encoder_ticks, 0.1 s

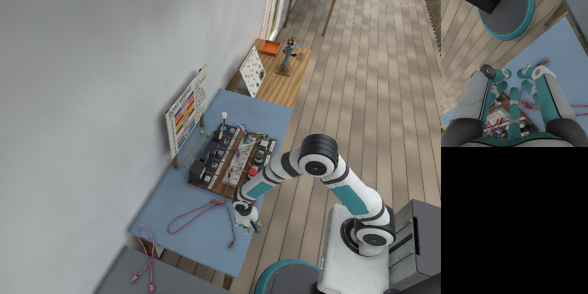R joints -2 41 117 -10 35 15, 460 -8 1000, -21 -11 -97, 98 -9 -20, 28, tips 0 -22 147, 21 -7 147, 13 17 147, -13 18 146, -21 -7 147. Torso joints 895. Base. Camera 417 582 2196, 22 -62 -76, -93 -38 4
2023,2513,3375,1938,2448,2219,28,0,-22,147,21,-7,147,13,17,147,-13,18,146,-21,-7,147,895,0,0,2048

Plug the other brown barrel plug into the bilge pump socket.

2061,2519,3356,2042,2470,2222,28,0,-22,147,20,-7,147,13,17,147,-13,17,146,-20,-6,146,895,0,0,2048
